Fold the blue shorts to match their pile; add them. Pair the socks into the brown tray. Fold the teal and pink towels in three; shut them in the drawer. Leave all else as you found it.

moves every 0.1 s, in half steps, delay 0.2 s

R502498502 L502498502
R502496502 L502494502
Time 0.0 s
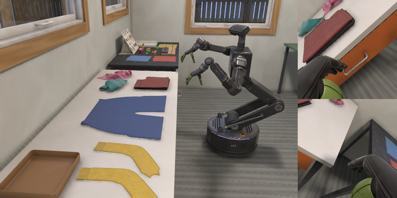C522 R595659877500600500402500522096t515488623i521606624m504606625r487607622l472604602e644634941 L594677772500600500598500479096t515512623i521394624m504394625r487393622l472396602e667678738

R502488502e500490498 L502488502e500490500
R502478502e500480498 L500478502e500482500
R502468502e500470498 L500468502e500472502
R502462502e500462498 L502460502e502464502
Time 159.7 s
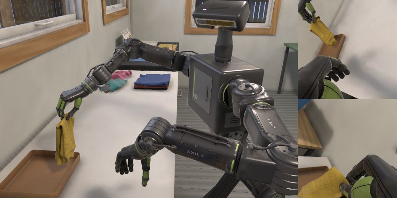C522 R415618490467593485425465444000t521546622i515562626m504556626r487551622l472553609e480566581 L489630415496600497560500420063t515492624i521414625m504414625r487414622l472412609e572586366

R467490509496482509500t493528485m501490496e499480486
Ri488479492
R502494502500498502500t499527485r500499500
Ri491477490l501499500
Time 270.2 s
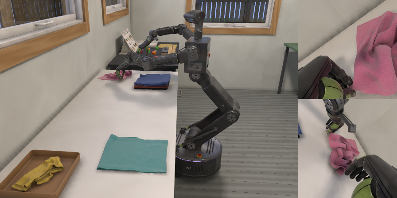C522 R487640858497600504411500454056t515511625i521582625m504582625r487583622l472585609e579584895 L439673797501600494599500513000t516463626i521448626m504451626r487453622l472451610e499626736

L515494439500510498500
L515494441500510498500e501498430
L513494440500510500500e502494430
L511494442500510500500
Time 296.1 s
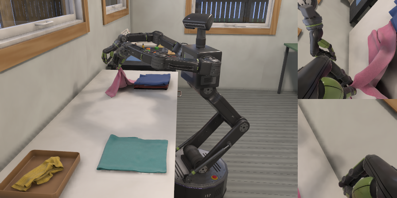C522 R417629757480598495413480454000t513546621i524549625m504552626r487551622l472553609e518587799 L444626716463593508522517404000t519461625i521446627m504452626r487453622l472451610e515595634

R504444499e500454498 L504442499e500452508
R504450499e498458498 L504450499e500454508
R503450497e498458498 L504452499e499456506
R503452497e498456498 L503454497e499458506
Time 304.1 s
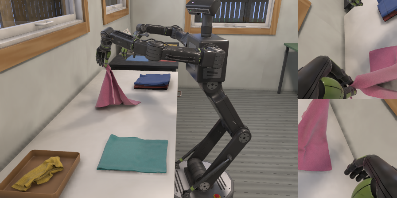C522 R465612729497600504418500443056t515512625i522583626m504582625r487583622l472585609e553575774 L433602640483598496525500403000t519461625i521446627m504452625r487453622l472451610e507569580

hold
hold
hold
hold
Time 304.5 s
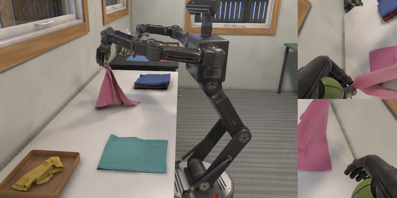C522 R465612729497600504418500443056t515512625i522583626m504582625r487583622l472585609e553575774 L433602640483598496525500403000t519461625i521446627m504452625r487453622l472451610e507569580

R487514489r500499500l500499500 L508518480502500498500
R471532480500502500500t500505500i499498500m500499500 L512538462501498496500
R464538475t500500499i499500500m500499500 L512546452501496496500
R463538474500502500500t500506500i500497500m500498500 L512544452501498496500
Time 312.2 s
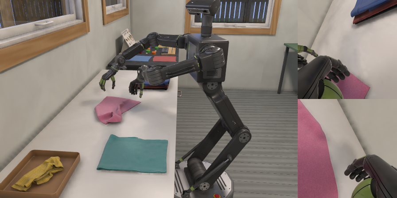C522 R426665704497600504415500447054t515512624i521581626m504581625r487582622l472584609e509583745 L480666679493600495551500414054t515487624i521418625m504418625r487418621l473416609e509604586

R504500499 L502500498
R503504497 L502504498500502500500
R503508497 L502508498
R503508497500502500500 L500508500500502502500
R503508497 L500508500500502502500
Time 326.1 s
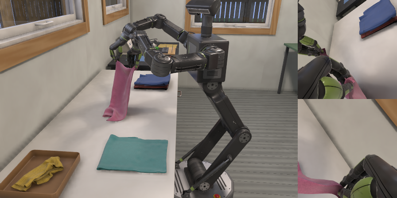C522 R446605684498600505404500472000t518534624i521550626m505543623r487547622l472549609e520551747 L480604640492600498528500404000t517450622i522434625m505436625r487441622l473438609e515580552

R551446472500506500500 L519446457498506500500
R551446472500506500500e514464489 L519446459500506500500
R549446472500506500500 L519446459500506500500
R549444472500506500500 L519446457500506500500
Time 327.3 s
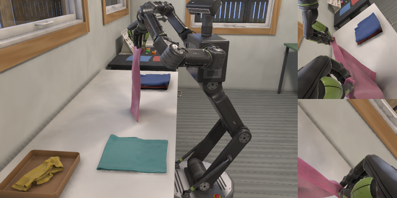C522 R478572667499600506401499486000t518534624i521550626m505543623r487547622l472549609e530530741 L492571614491600499517500401000t517450622i522434625m505436625r487441622l473438609e526567538

R553456482500504500500e527468482 L527458475500502500500
R553458480500504500500e516476482 L527458475
R551460480500504500500e500488484 L526460478500502500500
R532474489e496496491 L515474486
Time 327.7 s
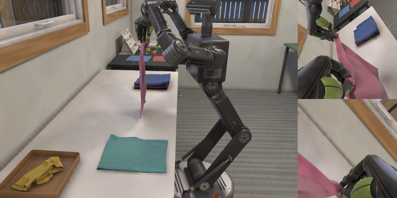C522 R489563663499600505401500489000t518534624i521550626m505543623r487547622l472549609e536524738 L498562609491600499515500401000t517450622i522434625m505436625r487441622l473438609e529563536

hold
L500498502
hold
hold
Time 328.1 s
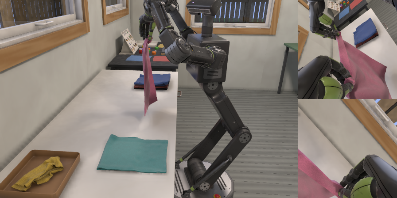C522 R494559661499600505400500490000t518534624i521550626m505543623r487547622l472549609e536522736 L500558606491600499515500401000t517450622i522434625m505436625r487441622l473438609e531560535

hold
R505498503 L505498503
hold
R503498503
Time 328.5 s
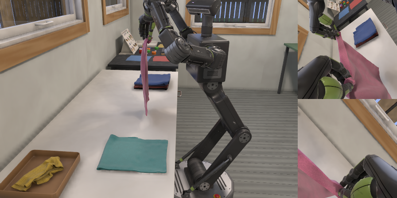C522 R494559661499600505400500490000t518534624i521550626m505543623r487547622l472549609e536522736 L500558606491600499515500401000t517450622i522434625m505436625r487441622l473438609e531560535

L502498502
hold
hold
B500503497
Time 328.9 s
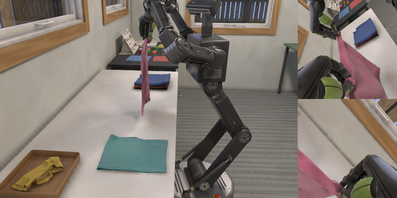C522 R494559661499600505400500490000t518534624i521550626m505543623r487547622l472549609e536523736 L500558607491600499515500401000t517450622i522434625m505436625r487441622l473438609e531560535

B499513486
B498527470
B497539456
B496546448
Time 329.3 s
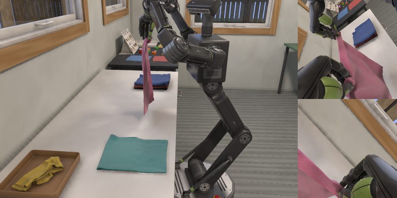C522 R495559662500600505400500493000t518534624i521550626m505543623r487547622l472549609e538523735 L500558608491600499512500401000t517450622i522434625m505436625r487441622l473438609e529560534

B496548447
B497544451
B498534462
B499520476
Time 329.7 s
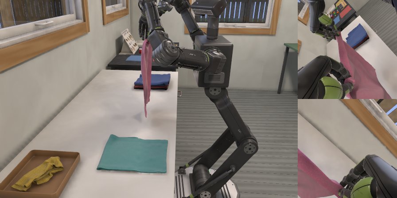C522 R503559653500600506400499509000t517534624i521550626m505543624r487547622l472549609e555522722 L499558599491600501497501400000t518450622i522434625m505436625r487441622l473438609e517560525

hold
hold
hold
hold
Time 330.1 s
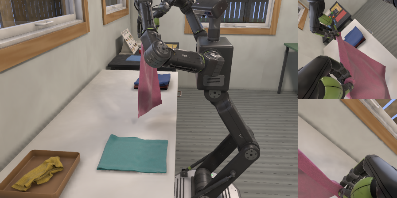C522 R504559653501600505401500515000t517534624i522550626m505544624r487547622l472549609e563523716 L497558598491600501491500400000t518450622i522434625m505436625r487441622l473438609e509560523

hold
hold
hold
hold
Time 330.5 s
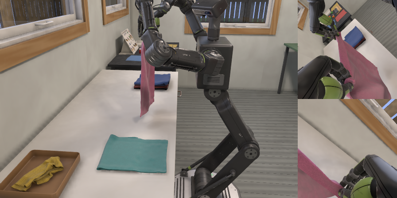C522 R505559653500600505401500514000t517534624i522550626m505544624r487547622l472549609e563523716 L497558599491600501491500400000t518450622i522434625m505436625r487441622l473438609e509560522

hold
hold
hold
hold
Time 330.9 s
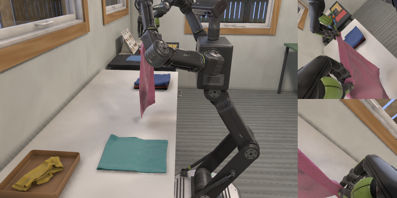C522 R504559653501600505401500514000t517534624i522550626m505544624r487547622l472549609e563523716 L497558599491600501491500400000t518450622i522434625m505436625r487441622l473438609e509560522

hold
hold
hold
hold
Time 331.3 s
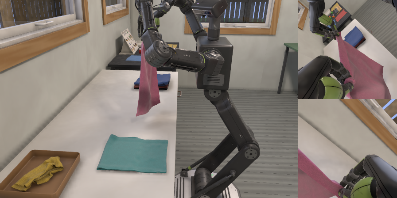C522 R505559653501600505401500514000t517534624i522550626m505544624r487547622l472549609e563523716 L497558598491600501491500400000t518450622i522434625m505436625r487441622l473438609e509560522

hold
hold
hold
hold
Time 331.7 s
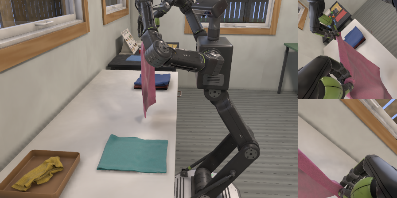C522 R504559653501600505401500514000t517534624i522550626m505544624r487547622l472549609e563523716 L497558599491600501491500400000t518450622i522434625m505436625r487441622l473438609e509560522

hold
hold
hold
hold
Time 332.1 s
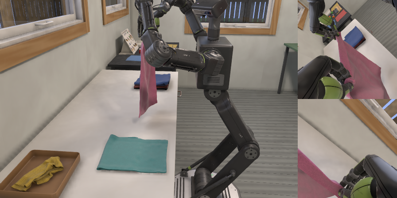C522 R504559653501600505401500514000t517534624i522550626m505544624r487547622l472549609e563523716 L497558599491600501491500400000t518450622i522434625m505436625r487441622l473438609e509560522

hold
hold
hold
hold
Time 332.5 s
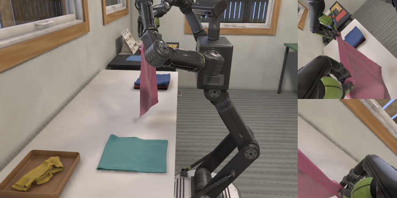C522 R504559653501600505401500514000t517534624i522550626m505544624r487547622l472549609e563523716 L497558599491600501491500400000t518450622i522434625m505436625r487441622l473438609e509560522

hold
hold
hold
hold
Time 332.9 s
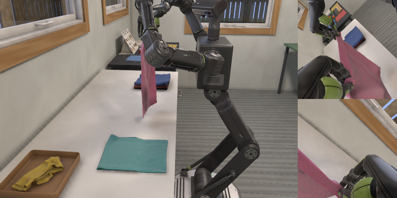C522 R504559653501600505401500514000t517534624i522550626m505544624r487547622l472549609e563523716 L497558599491600501491500400000t518450622i522434625m505436625r487441622l473438609e509560522

hold
hold
hold
hold
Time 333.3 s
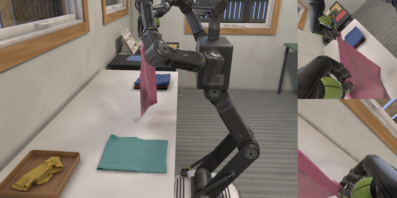C522 R504559653501600505401500514000t517534624i522550626m505544624r487547622l472549609e563523716 L497558599491600501491500400000t518450622i522434625m505436625r487441622l473438609e509560522

hold
hold
hold
hold
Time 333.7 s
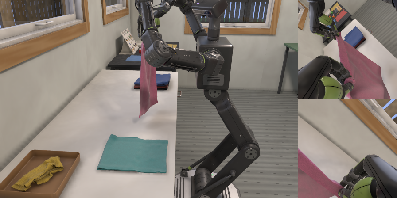C522 R504559653501600505401500514000t517534624i522550626m505544624r487547622l472549609e563523716 L497558599491600501491500400000t518450622i522434625m505436625r487441622l473438609e509560522

hold
hold
R492512502 L492512502
R482524504 L484526502
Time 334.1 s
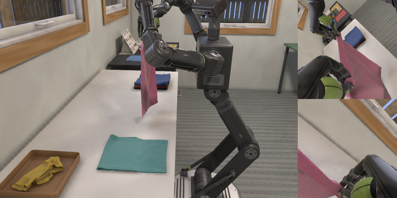C522 R504559653501600505401500514000t517534624i522550626m505544624r487547622l472549609e563523716 L497558599491600501491500400000t518450622i522434625m505436625r487441622l473438609e509560522

R479530505500498500500 L478530503
R479530505 L478528503
R480530504 L480530502
R480528504 L480530502
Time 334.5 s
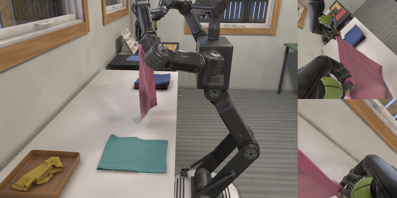C522 R500565654501600505401500513000t517534624i522550626m505544624r487547622l472549609e560524717 L493564599491600501491500400000t518450622i522434625m505436625r487441622l473438609e509563521

R474526504 L476526503
R468524505498500502500 L468524505498500502500
R464524506e483508498 L464522506499500504500
R464522506501500504500 L464522506501500504500
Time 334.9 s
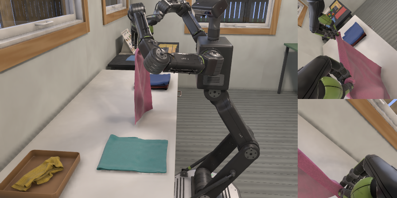C522 R494571655500600505401500513000t517534624i522550626m505544624r487547622l472549609e557527717 L487570600491600501491500400000t518450622i522434625m505436625r487441622l473438609e508567521

R464522504 L466522506501500504500
R466522504501500504500 L466524504501500504500
R466522506501500504500 L466524504
R464522506499500504500 L464522506501500504500
